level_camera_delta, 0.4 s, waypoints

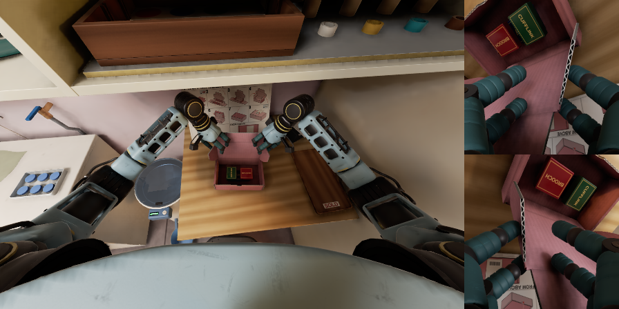R 117 515 355, -34 94 3, -83 -28 -48, 27, tips 18 -26 130, 19 17 129, -19 18 129, -19 -17 129. L -51 515 360, 33 94 1, -80 28 53, 36, tips 19 31 131, 19 -22 130, -19 -23 130, -19 22 130. Base. Head 0 58. Camera 1556, 0 85 53, 100 0 0

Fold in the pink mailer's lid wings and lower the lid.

R477509479522502500492t500506500i500500501m500500501r500501501 L521509478522497498485t500492499i500504499m500505499r500494499 B500500500
